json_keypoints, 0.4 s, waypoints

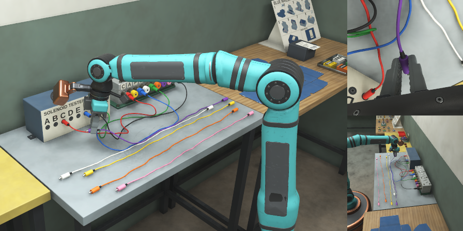R 700 142 86, 12 13 -98, -72 69 0, 12. Camera -126 1131 865, 41 -77 -49, -86 -50 6
{"arm": {"points": [685.9, 126.3, 204.5, 711.8, 130.9, 86.3, 688.4, 153.2, 86.4]}}

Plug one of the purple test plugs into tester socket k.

{"arm": {"points": [703.8, 40.3, 215.4, 726.8, 37.4, 97.2, 720.6, 56.4, 97.2]}}
